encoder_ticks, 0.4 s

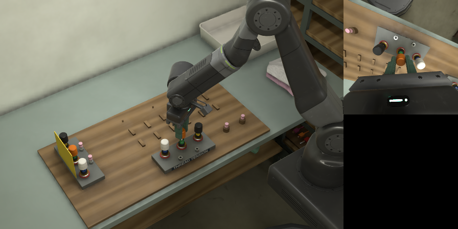R joints -47 39 98 0 43 21, 411 280 888, 0 -1 -100, -44 90 -1, 26. Torso joints 465. Base. Camera -524 936 2091, 59 -39 -70, -55 -83 0
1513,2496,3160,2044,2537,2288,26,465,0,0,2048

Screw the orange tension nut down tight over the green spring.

1512,2503,3165,2044,2526,2290,22,465,0,0,2048
